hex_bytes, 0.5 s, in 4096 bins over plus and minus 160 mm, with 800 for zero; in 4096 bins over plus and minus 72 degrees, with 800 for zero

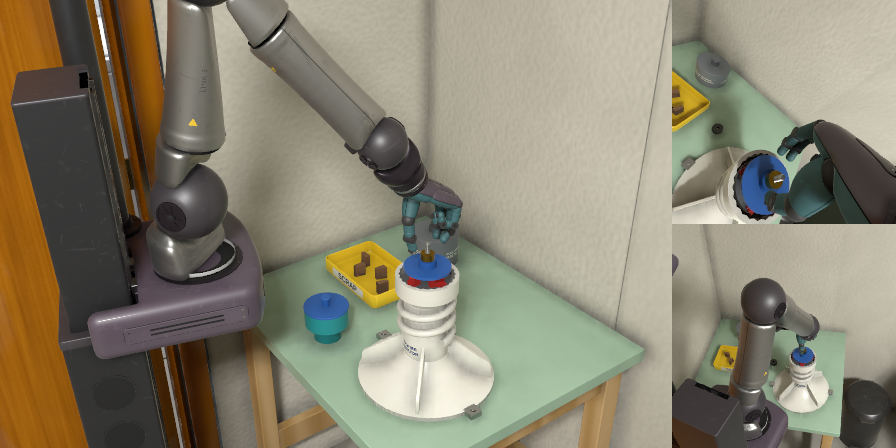R 126 651 1111, -2 100 -2, 80 3 60, 47, tips 15 16 124, 23 77 126, 6 78 125, -10 41 62, -22 40 56. Base. Camera 1577, -2 48 87, 100 4 0

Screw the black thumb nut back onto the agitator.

B06A51A7A8908208DE85880080C80080D7F480180D8008008017F481B8087FD81A800800800
